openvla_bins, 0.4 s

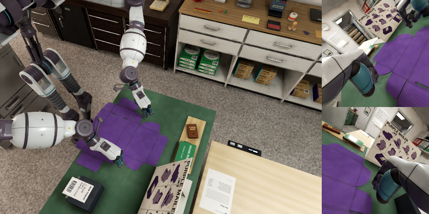R -212 273 1026, 14 69 71, 83 30 -46, 0, tips 29 55 100, 26 60 153, 9 54 93. L -84 44 1198, 18 66 73, -58 -52 62, 0, tips 30 -54 100, 26 -60 154, 8 -55 94. Base. Camera 1879, 3 -59 -81

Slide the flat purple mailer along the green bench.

128 129 129 129 128 127 0 128 128 128 128 128 128 128 128 128 128 129 129 128 128 128 0 128 128 128 128 128 128 128 128 128 128 128 128
